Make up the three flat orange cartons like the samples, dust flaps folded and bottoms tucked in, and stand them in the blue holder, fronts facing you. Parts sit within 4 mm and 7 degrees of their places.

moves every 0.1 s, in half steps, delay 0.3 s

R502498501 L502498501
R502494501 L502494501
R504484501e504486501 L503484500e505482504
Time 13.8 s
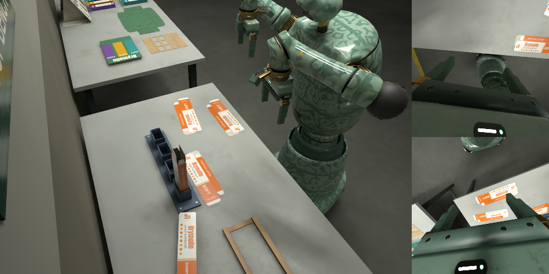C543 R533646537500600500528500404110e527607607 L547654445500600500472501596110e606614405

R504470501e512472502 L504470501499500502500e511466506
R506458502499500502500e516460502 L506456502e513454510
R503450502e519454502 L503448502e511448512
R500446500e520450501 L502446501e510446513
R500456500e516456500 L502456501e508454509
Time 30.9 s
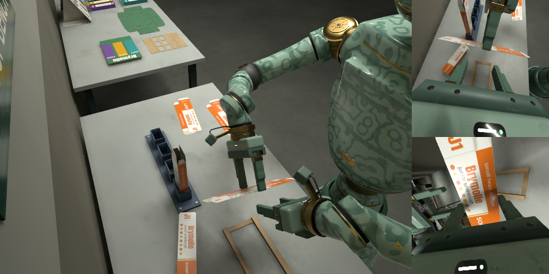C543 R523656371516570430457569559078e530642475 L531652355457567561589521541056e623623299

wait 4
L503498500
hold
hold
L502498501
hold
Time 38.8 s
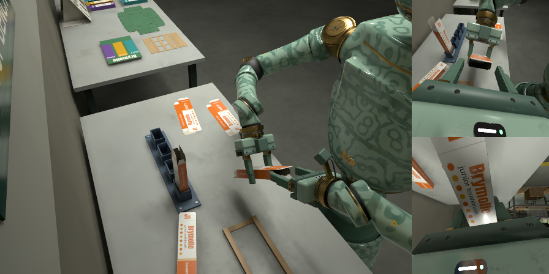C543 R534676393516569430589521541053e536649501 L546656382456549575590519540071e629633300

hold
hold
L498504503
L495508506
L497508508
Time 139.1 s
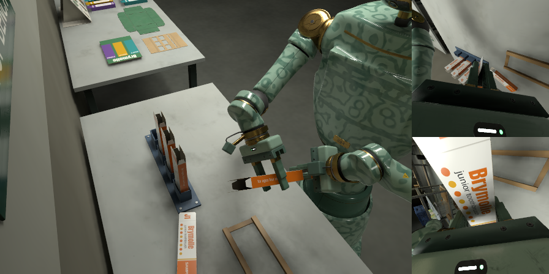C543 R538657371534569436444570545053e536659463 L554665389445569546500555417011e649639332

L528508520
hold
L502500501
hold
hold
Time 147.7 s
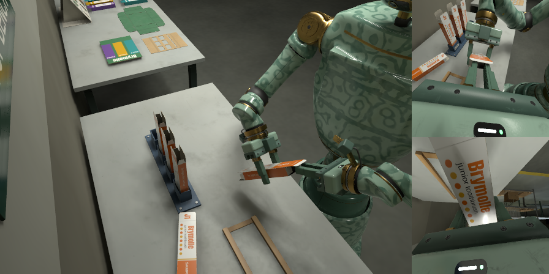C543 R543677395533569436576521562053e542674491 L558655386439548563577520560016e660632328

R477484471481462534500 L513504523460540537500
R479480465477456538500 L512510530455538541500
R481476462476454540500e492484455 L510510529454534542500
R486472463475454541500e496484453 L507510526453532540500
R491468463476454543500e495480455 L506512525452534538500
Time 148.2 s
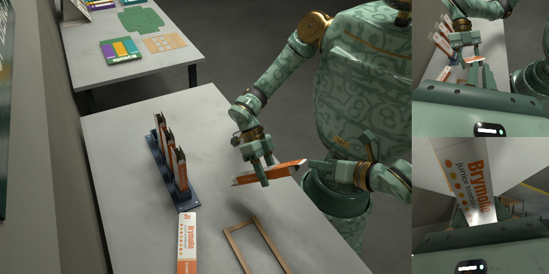C543 R538674389534569436551543574053e538670484 L565651387447552567582553523011e662632328

R496468463476454543500e494478457 L504512524451534536500
R501466463475452541500e495478458 L503512522453534534500
R508464468475454541500e497480462 L502510520452532531500
R514462470475454541500e499480463 L502512520455528528500
R517466475479460537500 L501510518461522523500
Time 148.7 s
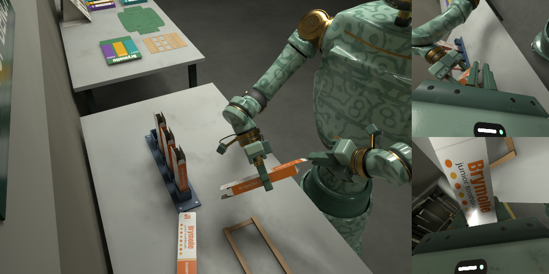C543 R536667380535569437502567574053e537666474 L567654393447560560560577476011e659634329

R516472480482466532500 L499508514468516518500
R511480486487476523500 L498506509477510513500
R508488493493486512500 L501504506485506509500
R504494498496494505500
L500500503497502500500
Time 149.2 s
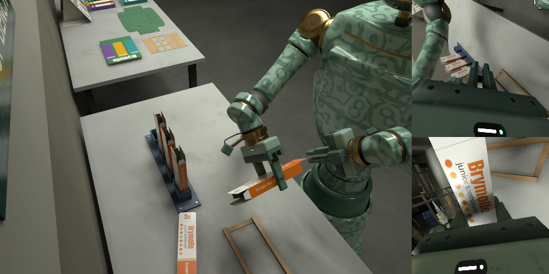C543 R539658372535569437449571549053e536660464 L566657398445568548529570434011e653635330

R502498501
R502498501500500500500
L500500500499502502500
L492510504489512507500
L481522508482524514500
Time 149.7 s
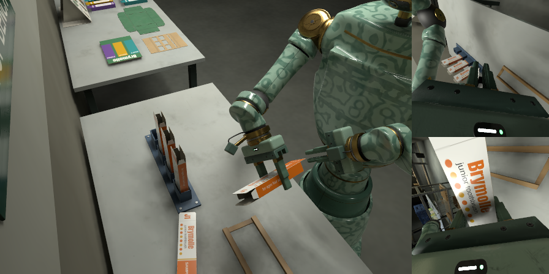C543 R540657372535569437445570545053e536660464 L566657398444569546526567430011e652635330

L475526509476530517500
L477522507475530519500
L480512497477526520500
L482502488481524518500
L485500480488514511500
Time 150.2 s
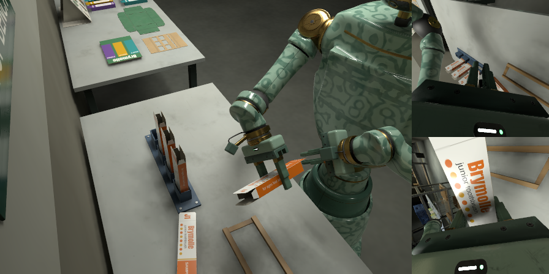C543 R540657372535569437444570545053e536660464 L562662400445570546506558419011e648638332

L486500479
L486498482501498498500
L487498487502496497500
L492498491502496497500
L495500491
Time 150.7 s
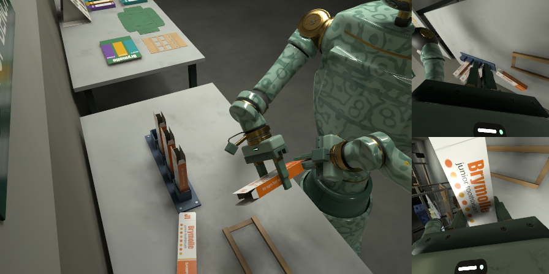C543 R540657372535569437444570545053e536660464 L558663396445570546489548413011e647638332

L497502490
L499504492
L502506491
L503508492504496498500
L503508492513484490500
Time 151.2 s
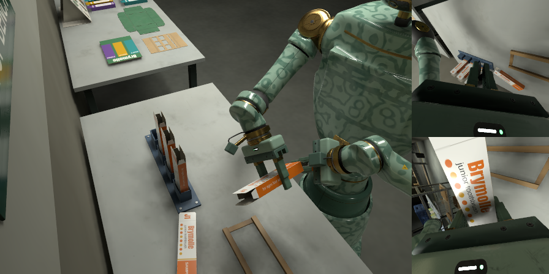C543 R540657372535569437444570545053e536660464 L556663393445570546492550414011e647638332

L503506492523472480500
L503506492530464475500
L502506494534458473500
L504504495535456472500
L502502497536454470500
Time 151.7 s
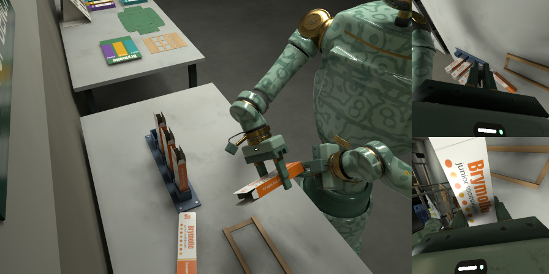C543 R540657372535569437444570545053e536660464 L556665391445570546505558418011e649638332

L505500504534456470500
L504496511531462474500
L500492513521474483500
L497488513
L497492508489512507500
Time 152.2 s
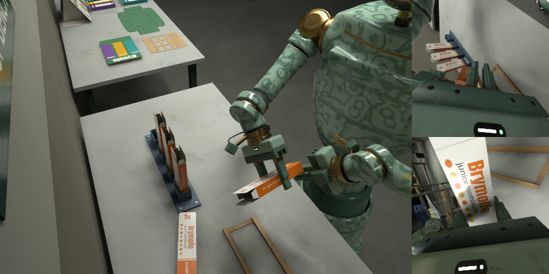C543 R540657372535569437444570545053e536660464 L557666390445570545553571454011e650638331

L497496500474534520500
L498500496464546530500
L498500493461548533500
L498502493460550535500
L498502493460552535500
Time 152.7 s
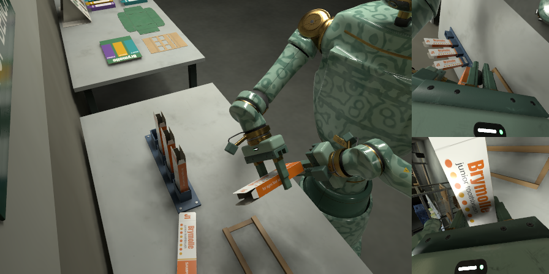C543 R540657372535569437444570545053e536660464 L556665392445570546550571451011e648637331

R500500500 L498502493461548533500
L496500492464544530500
L495498493467538525500
L497498498473532522500
L502498504
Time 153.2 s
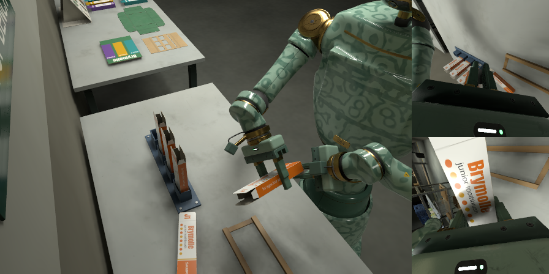C543 R540657372536569437444570545053e536660464 L556665390445570546494552415011e649638332

L508498509499502502500
L508498512508490493500
L507496513513484490500
L504494514517480485500
L501494511518478484500
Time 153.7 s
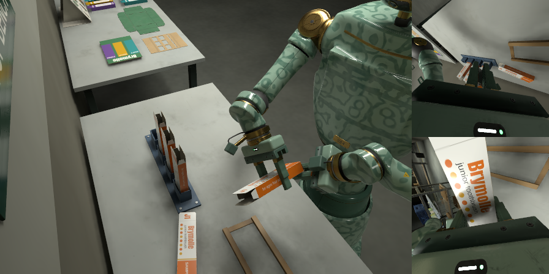C543 R540657372536569437444570545053e536660464 L556665390445570546474538411011e649639332

L499496507513486490500
L500498503505494497500
L498498499507492495500
L497498498509488492500
L497498498508490493500
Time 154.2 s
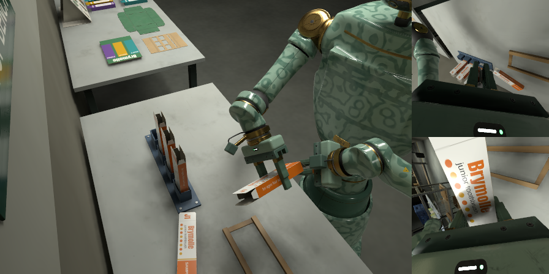C543 R540657372536569437444570545053e536660464 L556664393445570546492550414011e648638332

L498498496505494497500
L499500494
L501502496
L501504496
L500502497
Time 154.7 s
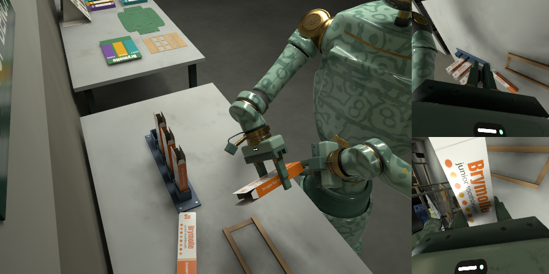C543 R540657372536569437444570545053e536660464 L556664392445570546501555417011e648638332

L495500493
L490498490
hold
hold
L503498500
